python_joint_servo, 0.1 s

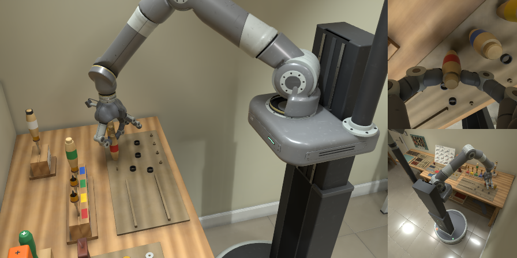R joints 39 53 7 88 -21 46 96, 564 -350 947, 0 0 -100, -73 -69 0, 22, tips 0 -25 157, 30 122 159, 0 21 160, -30 122 160. Torso joints 917. Base. Camera 631 819 1721, -26 -80 -54, -95 31 1
arm.servo_j([0.687, 0.932, 0.116, 1.527, -0.361, 0.804, 1.675])
arm.gripper.move(0.022)
arm.move_thumb(0.000, -0.025, 0.157)
arm.move_index(0.030, 0.122, 0.159)
arm.move_middle(0.000, 0.021, 0.160)
arm.move_ring(-0.030, 0.122, 0.160)
torso.move(0.917)
base.move(0.000, 0.000, 0.000)

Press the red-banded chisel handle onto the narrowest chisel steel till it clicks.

arm.servo_j([0.687, 0.926, 0.116, 1.529, -0.361, 0.808, 1.673])
arm.gripper.move(0.007)
arm.move_thumb(0.000, -0.002, 0.144)
arm.move_index(0.030, 0.115, 0.165)
arm.move_middle(0.000, -0.014, 0.135)
arm.move_ring(-0.030, 0.114, 0.165)
